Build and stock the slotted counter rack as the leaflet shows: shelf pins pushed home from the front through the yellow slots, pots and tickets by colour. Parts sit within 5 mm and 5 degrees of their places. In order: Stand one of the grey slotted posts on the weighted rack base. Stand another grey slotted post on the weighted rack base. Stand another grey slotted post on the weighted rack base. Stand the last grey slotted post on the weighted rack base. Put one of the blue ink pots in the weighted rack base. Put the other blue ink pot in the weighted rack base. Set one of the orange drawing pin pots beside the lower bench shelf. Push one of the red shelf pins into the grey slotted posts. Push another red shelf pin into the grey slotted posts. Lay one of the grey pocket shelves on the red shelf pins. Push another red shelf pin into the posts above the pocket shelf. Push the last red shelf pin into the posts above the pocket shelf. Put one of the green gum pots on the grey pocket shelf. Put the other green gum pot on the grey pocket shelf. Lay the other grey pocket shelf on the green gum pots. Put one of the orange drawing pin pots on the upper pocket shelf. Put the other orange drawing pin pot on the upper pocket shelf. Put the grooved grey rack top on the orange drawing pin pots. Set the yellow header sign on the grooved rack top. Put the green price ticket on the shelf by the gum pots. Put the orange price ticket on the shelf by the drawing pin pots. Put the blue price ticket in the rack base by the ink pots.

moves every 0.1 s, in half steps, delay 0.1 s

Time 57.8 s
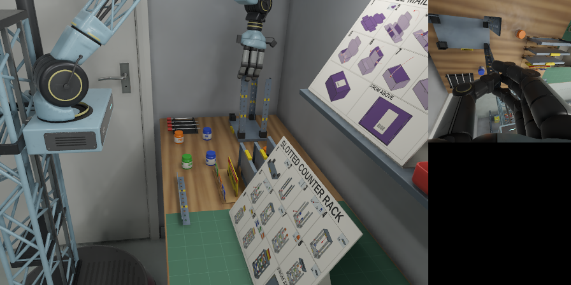C527 R536601604490597477520480404000t500489675i530492673m500508679r470492672e460488553

hold
Rt500515493m500473486
hold
hold
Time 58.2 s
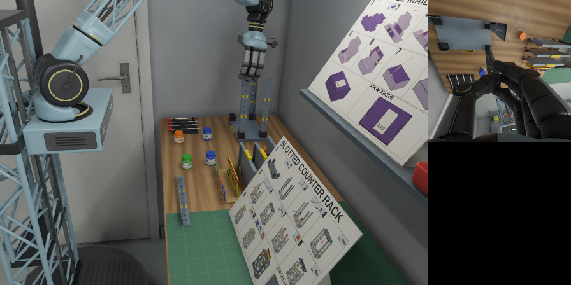C527 R537601606490597477520479404000t500489675i530492673m500508679r470492672e460489554

R500502500t500512495i500501501m500477489r500502501
R500506500t500509497i500503502m500479490r500503502
R500510500t500508497i500503502m500481491r500504502
R500512500t500508497i500503502m500482492
R500514500t500508497m500483492
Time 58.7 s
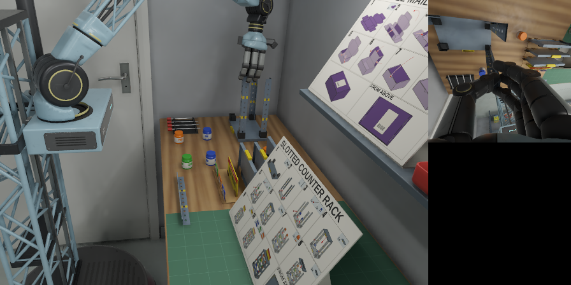C527 R537602606490597477520479404000t500488676i530495674m500508679r470494674e461489554

R500514500t500507497i500502501
R499512498
R499508498
Rt500506497i500501500m500484492
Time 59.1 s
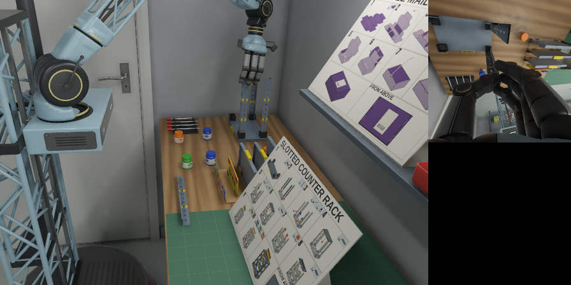C527 R537605606490597477520479404000t500488676i530497675m500508679r470495674e461490555

Rt500506498m500484493
Rm500485493
hold
R499506498t500505498m500488495
Rt500502499m500496498
R499504498t500499500m500501500
Ri500501500r500501500
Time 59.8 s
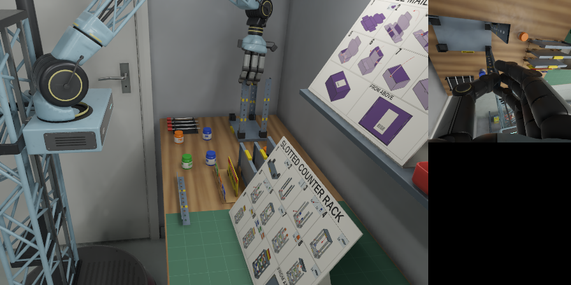C527 R537605606490597477520479404000t500487675i530498675m500510680r470496674e461490555

R500502500t500499500i500502500r500502500
R500498500t500498500i500502500m500500499
Rt500496500i500504500m500502499r500504500
Rt500492500i500510501m500508499r500511502
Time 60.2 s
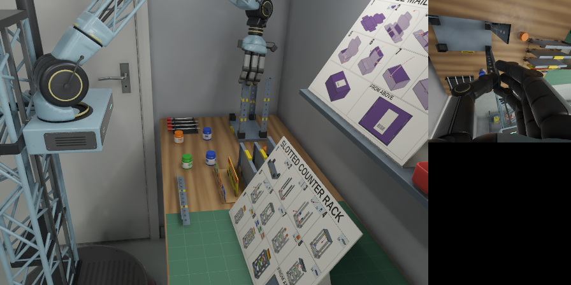C527 R537605606490597477520479404003t500485676i530500675m500510679r470498674e461490555

Rt500490500i500517502m500510499r500517503
Rt500494500i500515502m500507500r500516503
Rm500503500r500511502
Rt500501500i500505501r500506501
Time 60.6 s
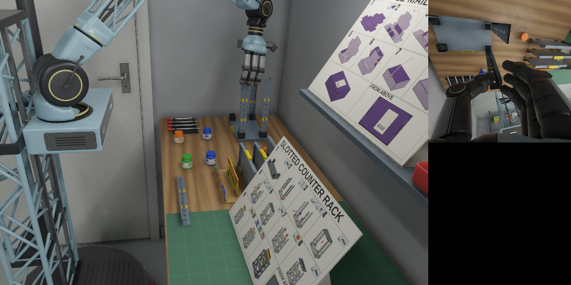C527 R537605606490597477520479404019t500477676i530515677m500519678r470514677e461490555

hold
Rt500502500
Rr500501500
hold
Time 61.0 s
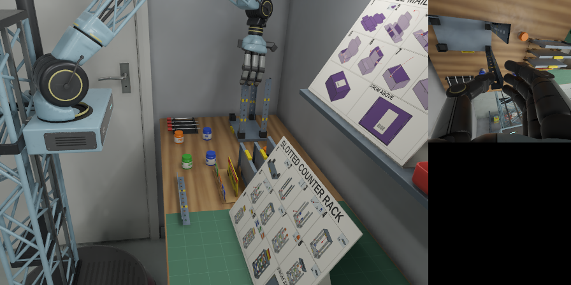C527 R537605606490597477520479404017t500479676i530518678m500519678r470518678e461490555

hold
hold
hold
R499490498
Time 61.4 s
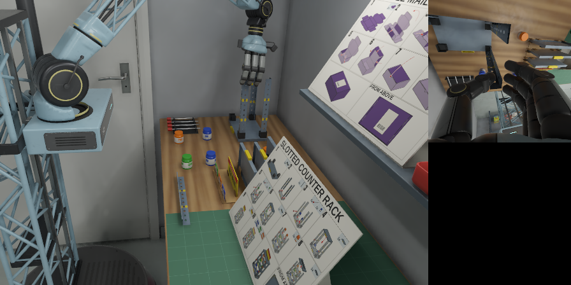C527 R537605606490597477520479404017t500479676i530518678m500519678r470518678e461490555

R499480498
R494466499
R488458496
R469460482
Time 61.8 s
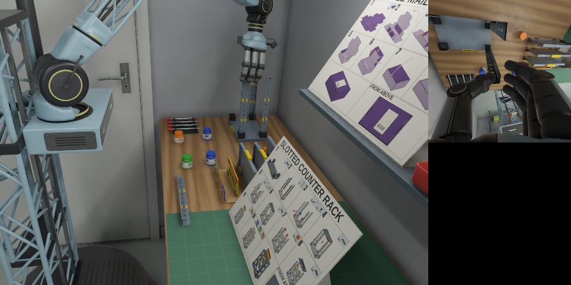C527 R536600605490597477520479404017t500479676i530518678m500519678r470518678e460489554

R450474466
R439500438
R438524412e459448446
R445544387500502500500
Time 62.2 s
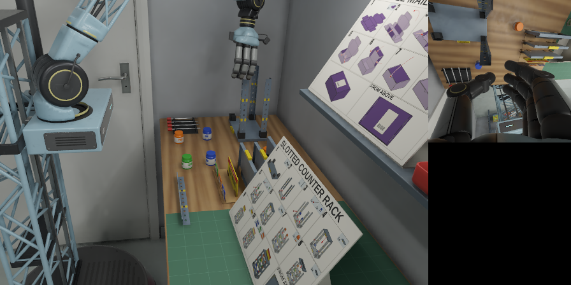C527 R526597596491597477520479404017t500479676i530518678m500519678r470518678e452481548

R454552374
R457554377499508498500
R460552380501516497500
R459552378503528493500
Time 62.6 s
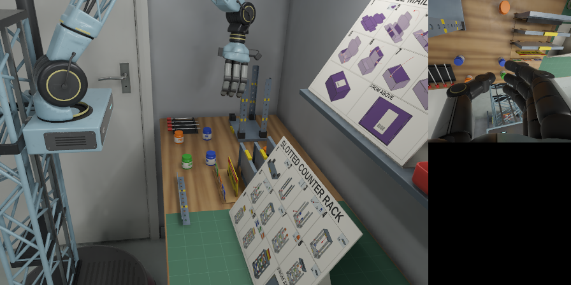C527 R516609569491597478515480403017t500479676i530518678m500519678r470518678e444471535

R457552372503538491500
R457554372502548489500
R457554372501552487500
R459556371503554486500
